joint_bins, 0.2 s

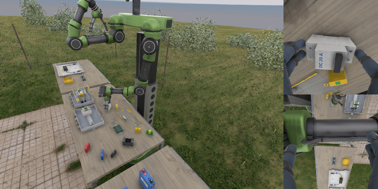R joints 5 79 132 3 109 -3, 241 -242 1633, 0 0 -100, 100 0 0, 126, tips 0 -75 146, 12 74 147, -12 74 147. L joints -47 3 85 40 -89 88, 297 -117 928, 0 0 -100, -75 -67 0, 91, tips 0 55 146, 12 -53 146, -12 -55 147. Torso joints 836. Base. Camera 814 943 1800, -58 -62 -54, -75 66 4

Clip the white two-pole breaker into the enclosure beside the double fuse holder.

128 128 128 128 128 128 255 128 128 128 128 128 128 128 128 128 128 128 128 128 128 128 166 128 125 128 128 130 128 128 130 128 128 128 128 128
